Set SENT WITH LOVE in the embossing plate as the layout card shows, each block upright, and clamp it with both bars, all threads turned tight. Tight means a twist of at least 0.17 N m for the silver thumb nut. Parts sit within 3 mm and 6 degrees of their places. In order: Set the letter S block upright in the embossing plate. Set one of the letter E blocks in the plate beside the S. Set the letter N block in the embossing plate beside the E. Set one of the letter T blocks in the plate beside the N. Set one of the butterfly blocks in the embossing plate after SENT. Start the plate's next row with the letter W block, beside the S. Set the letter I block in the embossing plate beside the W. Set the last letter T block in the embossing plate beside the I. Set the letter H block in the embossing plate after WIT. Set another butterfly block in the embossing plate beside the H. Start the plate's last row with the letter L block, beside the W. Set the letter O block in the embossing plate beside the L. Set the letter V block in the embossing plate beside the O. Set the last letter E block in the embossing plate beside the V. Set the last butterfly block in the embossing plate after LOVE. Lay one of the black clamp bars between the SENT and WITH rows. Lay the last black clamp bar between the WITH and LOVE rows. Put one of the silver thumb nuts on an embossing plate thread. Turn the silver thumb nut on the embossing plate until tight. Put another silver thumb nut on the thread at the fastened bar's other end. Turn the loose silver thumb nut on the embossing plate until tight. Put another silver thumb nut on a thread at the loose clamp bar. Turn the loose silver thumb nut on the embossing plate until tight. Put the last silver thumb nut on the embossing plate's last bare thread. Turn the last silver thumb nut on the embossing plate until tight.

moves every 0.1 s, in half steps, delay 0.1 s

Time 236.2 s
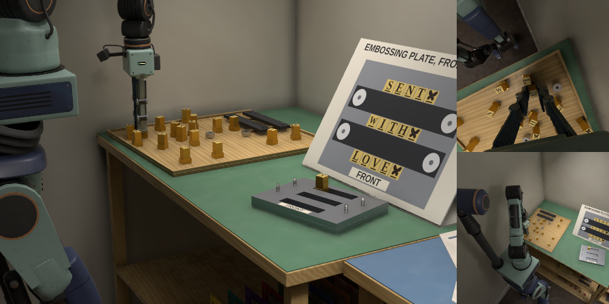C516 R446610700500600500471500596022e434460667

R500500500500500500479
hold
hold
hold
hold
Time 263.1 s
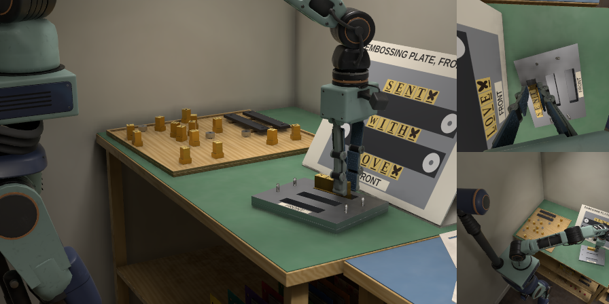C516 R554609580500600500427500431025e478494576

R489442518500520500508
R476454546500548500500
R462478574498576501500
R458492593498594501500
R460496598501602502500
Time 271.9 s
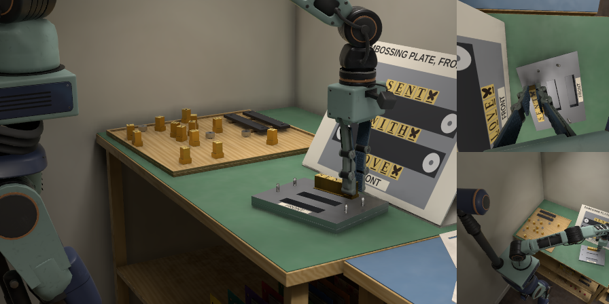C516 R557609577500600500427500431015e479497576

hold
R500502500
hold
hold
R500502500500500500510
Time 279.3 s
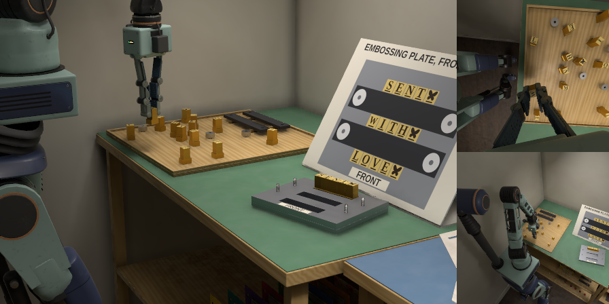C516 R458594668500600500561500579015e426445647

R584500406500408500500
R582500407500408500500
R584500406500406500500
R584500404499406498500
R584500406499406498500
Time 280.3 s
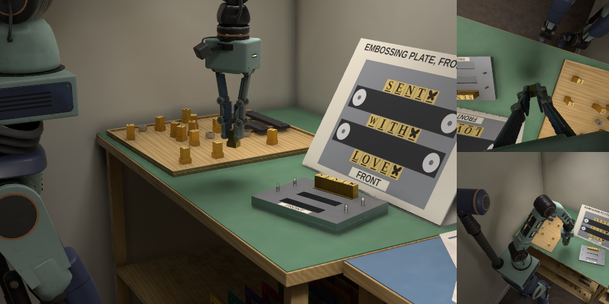C516 R505594616499600501410499544015e455453607

R584500406499406498500
R584500406501406497500
R582502411501410497500
R573506418501418497500
R555524439499438498500
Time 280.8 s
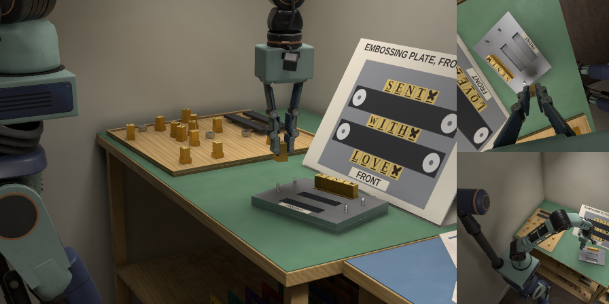C516 R528594591499600501408499460015e463465585

R537540460499458498500
R519544483499478498500
R506540494499492498500
R500524500
R499512503
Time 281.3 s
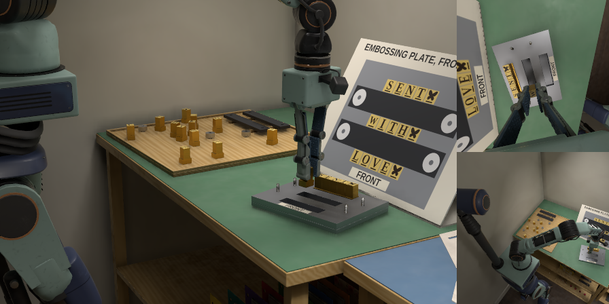C516 R537603581499600500427500431015e469478576

hold
hold
hold
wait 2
R499504503
R497508503499500498500
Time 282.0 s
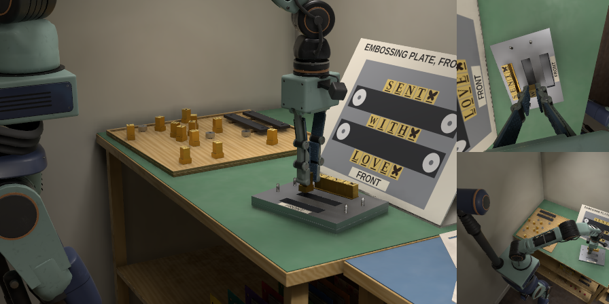C516 R537605581500600500427500431015e470478577

R497508503
R498508501
R500512500
R498514501
R498512501
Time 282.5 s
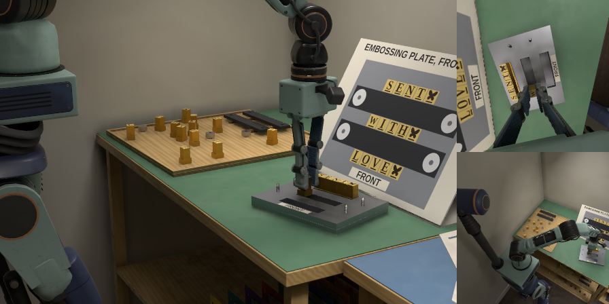C516 R536607581500600500427500431015e470479577

R497508503
R499504503
hold
hold
R500502500500500500510
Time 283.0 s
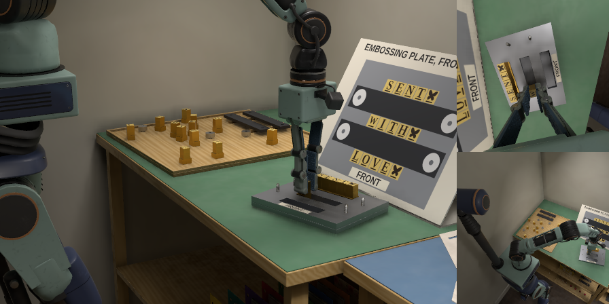C516 R536609582501600500427500431015e471480577

R500502500500500500509
hold
hold
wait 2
R500486500
R499470503
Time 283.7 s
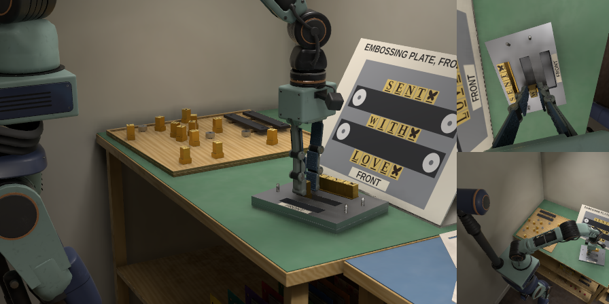C516 R536609582500600500427500431025e471480577

R495450510500508500500
R489440525501520502508
R478454558501548502500
R461476591501574502500
R453492611501588502500
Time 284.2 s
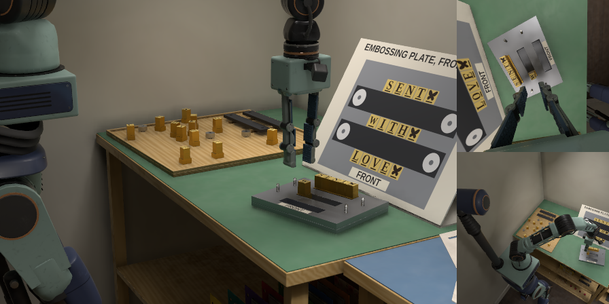C516 R532598591500600500412500453033e467471582

R453496617501594502500
R452500620501598504500
R449500623501600504500
R450500620501600504500
R449498623501600504500
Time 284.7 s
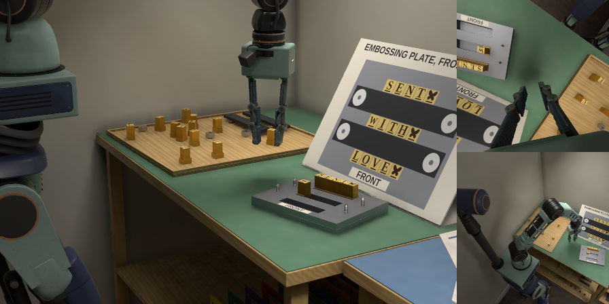C516 R519597624500600502408499539033e464460606

R451498618501598504500
R450500620502600506500
R452500620500598506500
R452500620500598506500
R450500620499596504500
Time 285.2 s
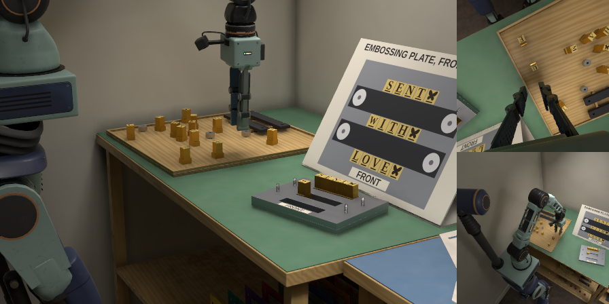C516 R505597657499600504477496597033e458457632

R449500623500598506500
R451500622500600506500
R451500622500600506500
R451500622500600506500
R453500622500598506500
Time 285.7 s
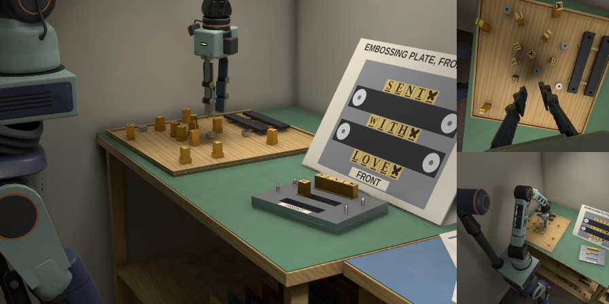C516 R491597690497600506564497577033e445459656

R454502619500596506500
R454508613500590506500
R463516589499572504500
R473520564501552504500
R488516532501528502500
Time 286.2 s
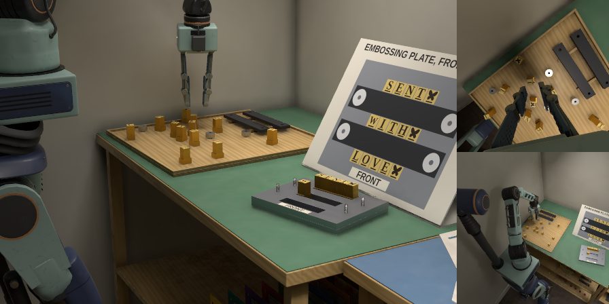C516 R479599718497600507600503509033e431467676

R498510511
R501504502502502499500
hold
hold
hold
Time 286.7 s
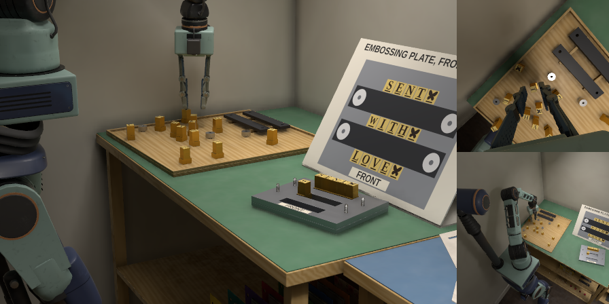C516 R478601721497600508600503500033e430470679

hold
R497510497
R496522495
R497534497
R499538498
R500532500
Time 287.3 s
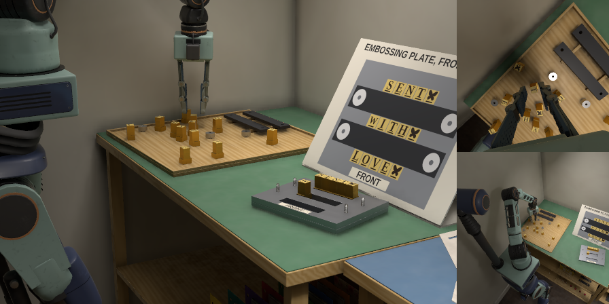C516 R478605720497600508600503500033e431471680

R500518500
R500508500
hold
R500500500
R500500500500500500468
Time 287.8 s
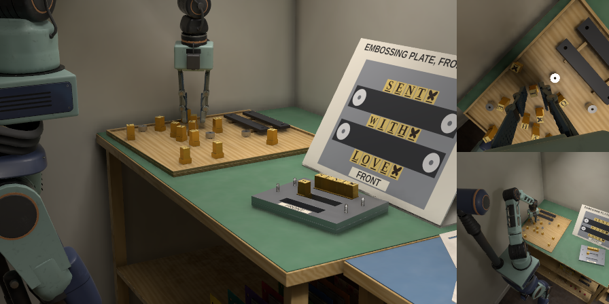C516 R478610720497600508600503500033e433474681

hold
hold
hold
hold
hold
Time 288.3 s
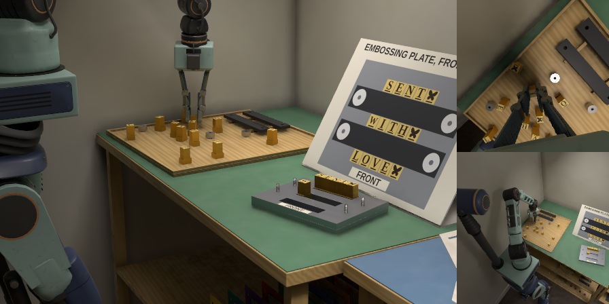C516 R478610720497600508600503500016e433474681

hold
hold
R498488501
R500470500
R501442497
R504424492500494500500
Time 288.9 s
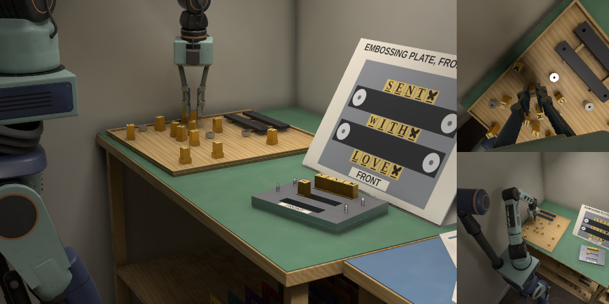C516 R477606720497600508600503500015e432472680

R512434468499476498500
R527458438499452496500
R541482408498430494500
R547494391498414494500
R549500382498408494500
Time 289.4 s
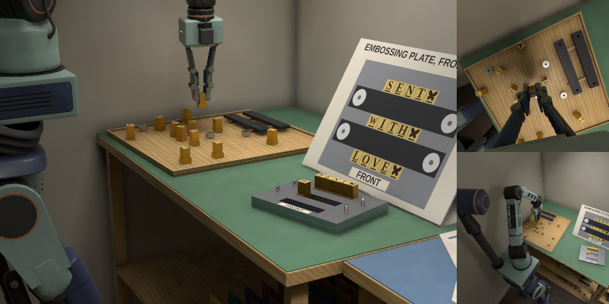C516 R484593705498600507591499541015e433461669

R550500380498406494500
R550500380498406494500
R552498379496404495500
R550498381496404495500
R552500379496402495500
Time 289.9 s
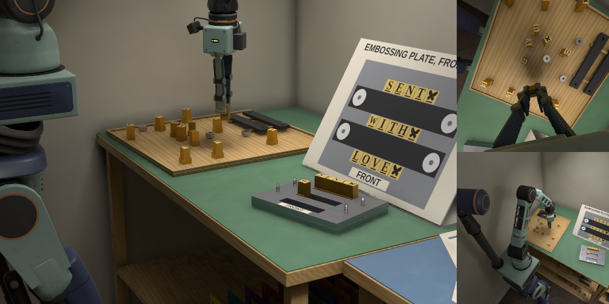C516 R499593672499600504526497597015e447456649

R552500379497404497500
R552500379497404497500
R552500379497404497500
R552500379495404498500
R550500381495406498500
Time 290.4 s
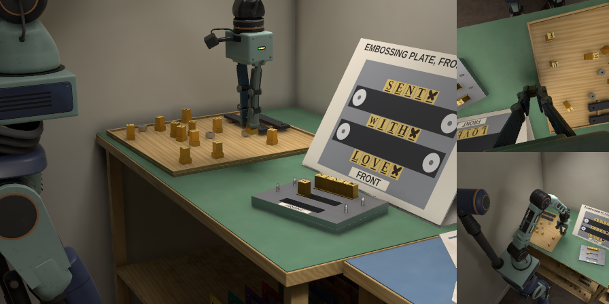C516 R513593639501600501440500580015e457455627

R550500381495404498500
R550500381495406498500
R552500381493406498500
R552500381494404500500
R552500381494404500500
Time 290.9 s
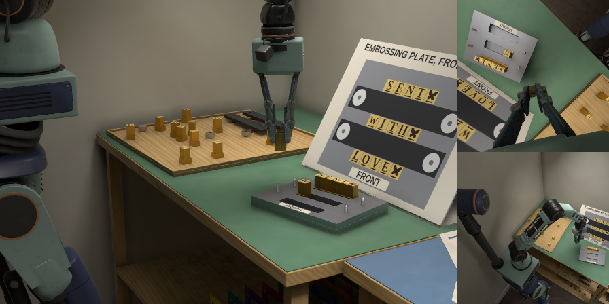C516 R527593607503600497400504504015e463460604

R551502383494406500500
R546506393494414500500
R534522421494436500500
R522538448496458499500
R511546475497478499500
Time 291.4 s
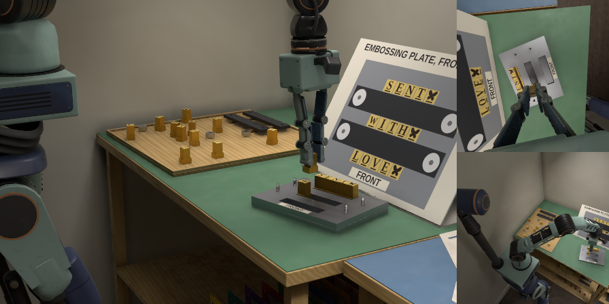C516 R539597580505600495423500436015e467470583

R504540494
R501528502
R499514503
R498504501
R500500500500500500500
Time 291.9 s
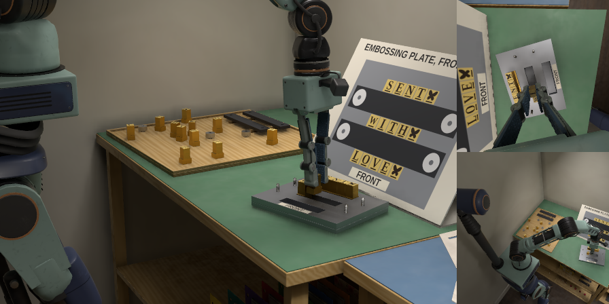C516 R540605578506600494427500431015e470476580

R500500500
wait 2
R498504501
R495508504
R495510504
R499508503
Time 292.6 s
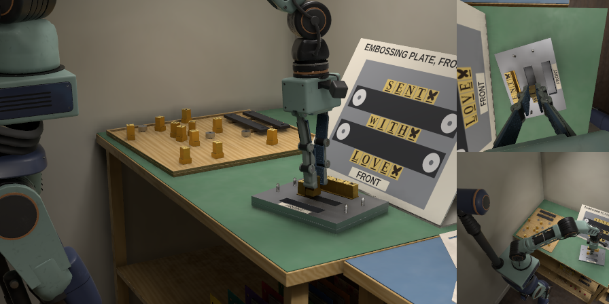C516 R540606578506600494427500431015e471477580

R500512500
R500514500
R499512503
R499508503
R499504503
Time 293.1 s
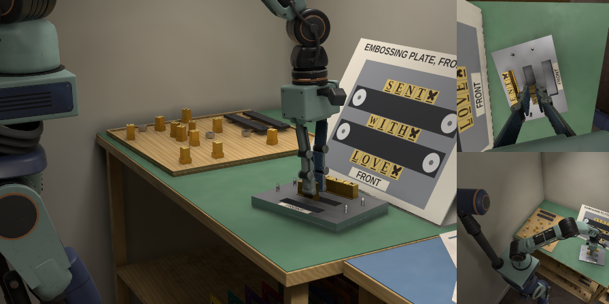C516 R539609578506600494427500431015e472478580

hold
hold
R498504501500498500510
R498504501500498500509
R500502500
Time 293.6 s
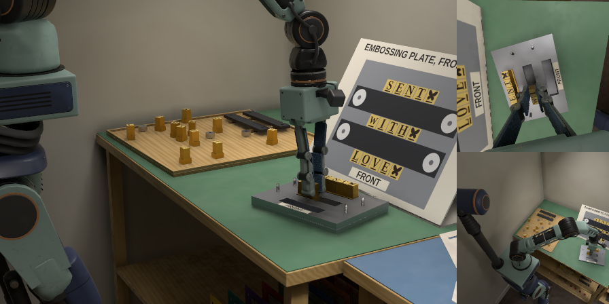C516 R539610579506600494428500431021e472478581

hold
hold
hold
R500488500
R501472502
R499452509
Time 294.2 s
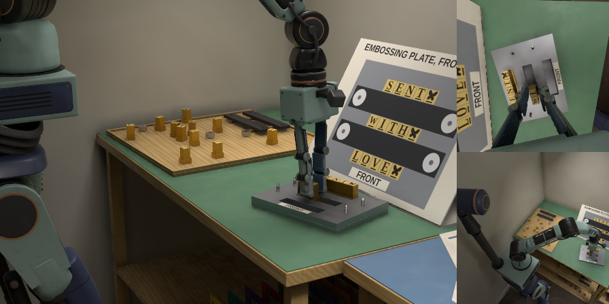C516 R539609579506600494428500431025e472478581

R498442524501500502508
R492456558
R489476592501496502500
R486490615501496504500
R486496621501496504500
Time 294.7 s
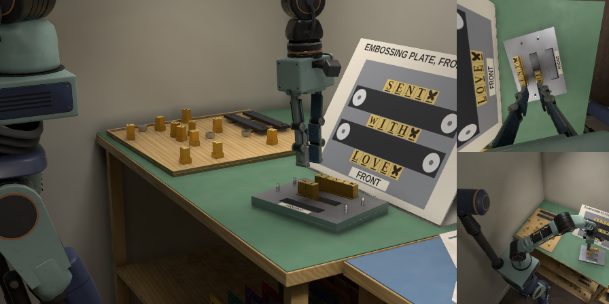C516 R538598591506600495429500430025e468470587

R484500626503496503500
R483502624503496503500
R484500626503496503500
R486500625503496501500
R486500625503494501500
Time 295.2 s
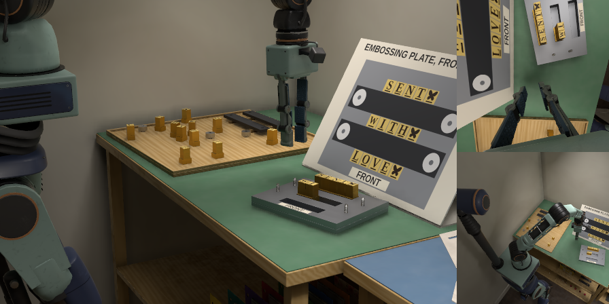C516 R533597624503600497431500427033e471468603

R484500626503494503500
R486500625503496503500
R486502625503496501500
R486504621503496501500
R486508613503496501500
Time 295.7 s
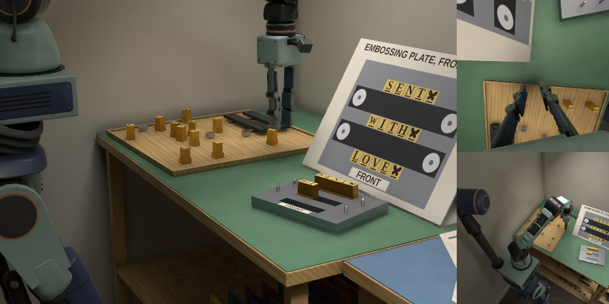C516 R529597659501600499435500424033e474471620

R490514588503496501500
R491520560
R497516528
R499510511
hold
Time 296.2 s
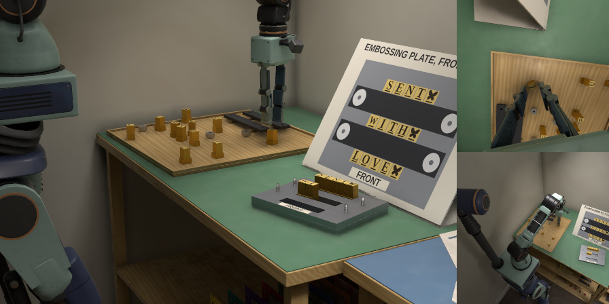C516 R526601679500600499437500423033e476477631

hold
hold
hold
hold
R504510499
R506522498
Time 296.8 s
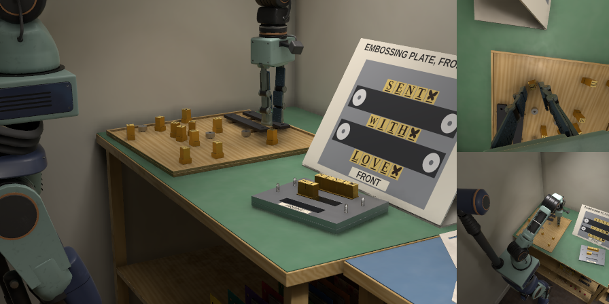C516 R526602680500600500437500423033e476477631

R504532499
R500534500
R500528500
R500518500
R500508500
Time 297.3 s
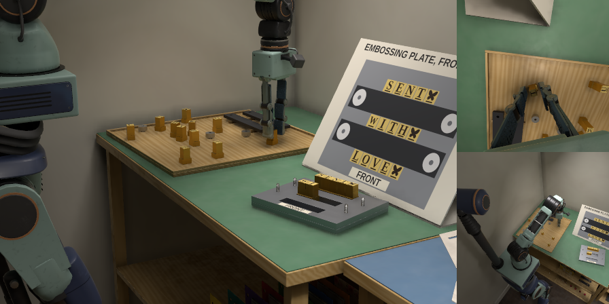C516 R527609679500600500437500423033e479482633

hold
hold
R500500500500500500468
hold
hold
hold
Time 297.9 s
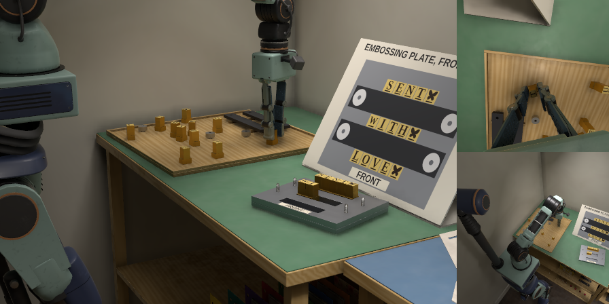C516 R527610679500600500437500423020e479482633

hold
hold
hold
hold
R500488500
R500472500
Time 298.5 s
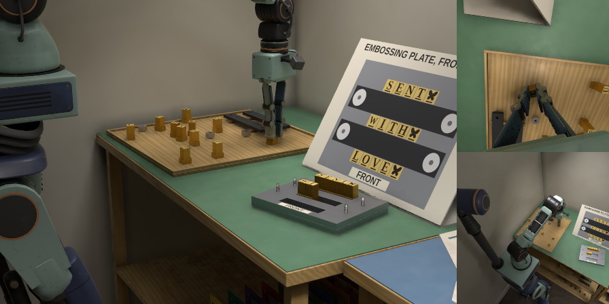C516 R527610679500600500437500423015e479482633

R499446498
R502426493
R504434469
R509456440501502502500
R515480408501504502500
